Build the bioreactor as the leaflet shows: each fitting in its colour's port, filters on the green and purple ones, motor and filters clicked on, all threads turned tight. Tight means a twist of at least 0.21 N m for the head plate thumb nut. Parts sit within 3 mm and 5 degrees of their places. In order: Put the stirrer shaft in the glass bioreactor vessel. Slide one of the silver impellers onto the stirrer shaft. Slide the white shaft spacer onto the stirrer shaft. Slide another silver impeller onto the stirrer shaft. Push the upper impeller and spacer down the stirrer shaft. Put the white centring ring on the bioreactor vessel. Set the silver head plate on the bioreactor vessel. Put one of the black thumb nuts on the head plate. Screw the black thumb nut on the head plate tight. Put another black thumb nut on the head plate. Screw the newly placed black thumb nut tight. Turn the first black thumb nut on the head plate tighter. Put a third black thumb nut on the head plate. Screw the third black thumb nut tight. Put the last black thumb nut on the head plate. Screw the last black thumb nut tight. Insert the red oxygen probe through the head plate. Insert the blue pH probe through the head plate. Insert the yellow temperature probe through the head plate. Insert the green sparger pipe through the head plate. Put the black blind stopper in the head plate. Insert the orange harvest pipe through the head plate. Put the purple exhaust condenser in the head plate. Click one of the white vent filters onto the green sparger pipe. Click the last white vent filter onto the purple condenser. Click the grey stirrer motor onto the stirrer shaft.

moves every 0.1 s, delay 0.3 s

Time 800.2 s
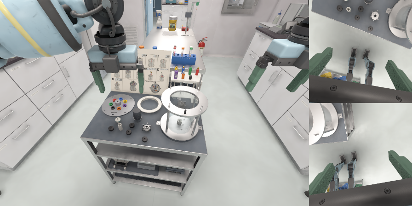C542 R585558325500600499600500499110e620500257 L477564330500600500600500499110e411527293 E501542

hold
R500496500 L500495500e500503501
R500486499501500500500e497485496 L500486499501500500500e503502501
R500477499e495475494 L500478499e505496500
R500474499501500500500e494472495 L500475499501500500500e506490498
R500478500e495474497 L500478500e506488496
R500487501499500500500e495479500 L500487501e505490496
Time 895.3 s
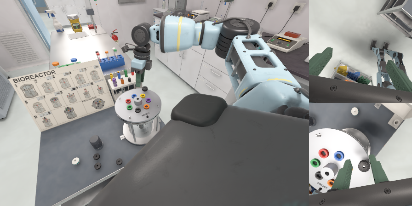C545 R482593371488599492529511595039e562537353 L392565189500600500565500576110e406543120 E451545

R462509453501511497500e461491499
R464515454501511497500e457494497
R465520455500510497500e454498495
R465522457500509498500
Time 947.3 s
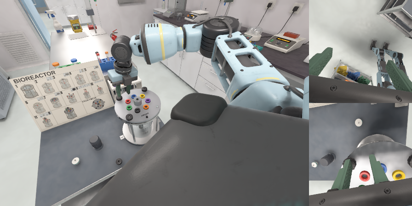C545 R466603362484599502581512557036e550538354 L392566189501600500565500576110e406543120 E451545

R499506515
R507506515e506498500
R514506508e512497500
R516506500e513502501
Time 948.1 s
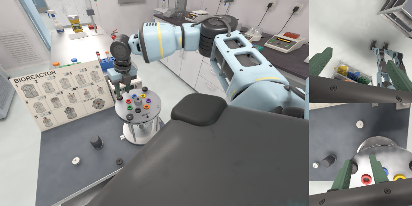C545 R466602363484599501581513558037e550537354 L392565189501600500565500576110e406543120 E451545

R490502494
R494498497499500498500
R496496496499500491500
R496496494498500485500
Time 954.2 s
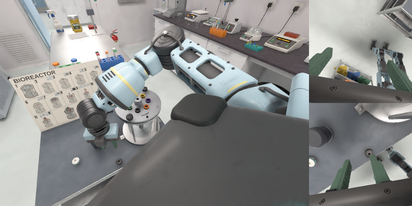C545 R457634310501600500599499513039e514545347 L392565189501600500565500576110e406543120 E451545

R501508499
R500503500
hold
hold
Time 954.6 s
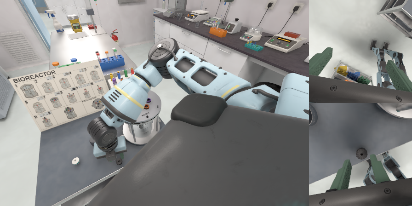C545 R461646305501600500596499527039e512552346 L392565189501600500565500576110e406543120 E451545

Re499497499
R500500500e493488497
Re487478493
Re483475490
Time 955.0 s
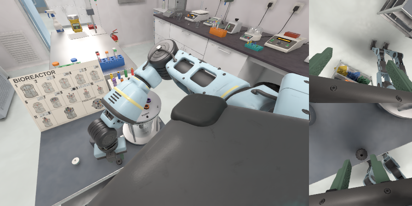C545 R461647305501600500596499527039e512552346 L392565189501600500565500576110e406543120 E451545

R500499500e483473488
Re483476487
Re484477486
hold
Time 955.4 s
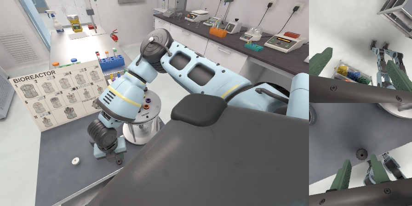C545 R461647305501600500596499526039e507544343 L392565189501600500565500576110e406543120 E451545

hold
hold
hold
R501505500
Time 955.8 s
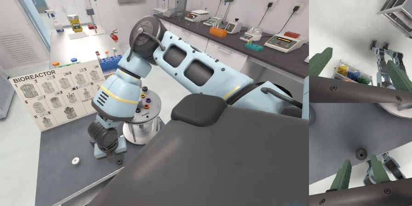C545 R461647305501600500596499526039e501536338 L392565189501600500565500576110e406543120 E451545

R501511500
R501517501500501500500e503521505
R501519501e506527507
R501517501e506523506
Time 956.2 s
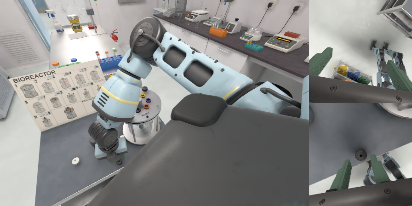C545 R462649305501600500596499526039e501538338 L392565189501600500565500576110e406543120 E451545

R500511501e504516503
R500506500e504511503
R499502500e504508503
R500502500
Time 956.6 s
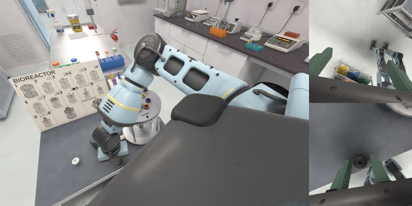C545 R462656306501600500597499525039e502546340 L392565189501600500565500576110e406543120 E451545

hold
hold
R500500500500500500474
hold
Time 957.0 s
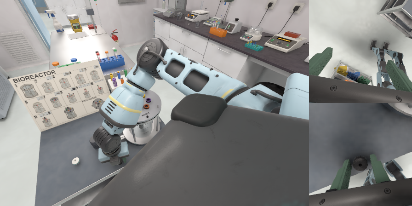C545 R462657305501600500597499526039e504550341 L392565188501600500565500576110e406543120 E451545

hold
hold
hold
hold
R500492500e507501504
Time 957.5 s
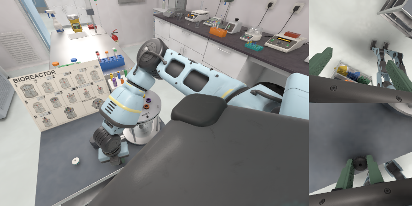C545 R462657306501600500597499526026e504550341 L392565189501600500565500576110e406543120 E451545

R501482500e514500508
R503470500500499500500e521496512
R507459500500497500500e522485512
R513451501500494500500e523472511
R519449502500491500500e526466509
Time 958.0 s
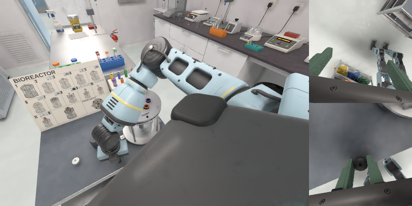C545 R462652306501600500597499526026e507550343 L392565189501600500565500576110e406543120 E451545

R525450503500488499500
R529452506500485499500
R532457510500481499500
R534458514500478499500
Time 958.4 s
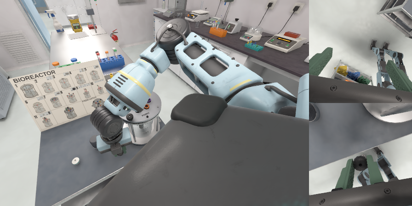C545 R470628306500600500592500539026e522536349 L392565189501600500565500576110e406543120 E451545

R535461520500476499500e556484504
R535465525500473499500e561490502
R534470531500471499500e563499498 Le501498499
R531473538500469500500e560506494
